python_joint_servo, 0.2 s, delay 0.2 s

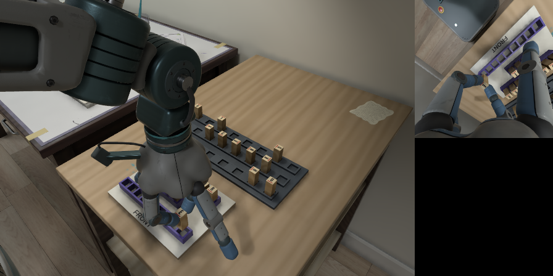R joints 62 -61 -3 128 0 56 -1, 415 -153 84, 0 0 -100, 100 0 0, 11, tips 0 -15 157, 109 0 151, 0 14 157, -108 0 151. Torso joints 459. Base. Camera 236 -398 499, 54 53 -65, 68 -73 -3
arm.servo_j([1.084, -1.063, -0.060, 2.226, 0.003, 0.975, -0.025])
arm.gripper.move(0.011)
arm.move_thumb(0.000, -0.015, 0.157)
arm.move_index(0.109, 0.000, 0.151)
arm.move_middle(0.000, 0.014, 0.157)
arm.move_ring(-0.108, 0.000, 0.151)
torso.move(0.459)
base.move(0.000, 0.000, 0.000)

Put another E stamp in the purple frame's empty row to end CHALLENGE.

arm.servo_j([1.083, -1.062, -0.054, 2.231, 0.002, 0.963, -0.026])
arm.gripper.move(0.000)
arm.move_thumb(0.000, -0.007, 0.152)
arm.move_index(0.109, 0.000, 0.150)
arm.move_middle(0.000, 0.000, 0.149)
arm.move_ring(-0.109, 0.000, 0.150)
